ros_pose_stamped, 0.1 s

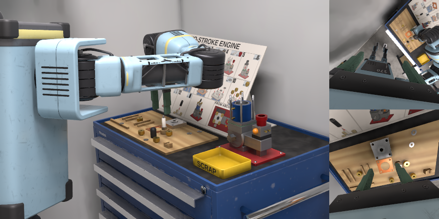R 469 -254 77, 0 0 -100, -59 -81 0, 61. L 361 -11 478, 0 0 -100, 0 -100 0, 110. Base. Camera -997 -889 558, 88 37 -29, 37 -93 -6
right_pose: {position: {x: 0.4692, y: -0.2541, z: 0.0775}, orientation: {x: -0.950, y: 0.311, z: -0.001, w: 0.001}}
right_gripper: {position: 0.0614}
left_pose: {position: {x: 0.3608, y: -0.0105, z: 0.4779}, orientation: {x: -1.000, y: 0.000, z: -0.002, w: 0.001}}
left_gripper: {position: 0.1100}
base: {forward: 0.0000, left: 0.0000, turn_left: 0.000}

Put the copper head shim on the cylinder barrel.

right_pose: {position: {x: 0.4692, y: -0.2541, z: 0.0725}, orientation: {x: -0.950, y: 0.312, z: -0.001, w: 0.001}}
base: {forward: 0.0001, left: 0.0001, turn_left: 0.000}
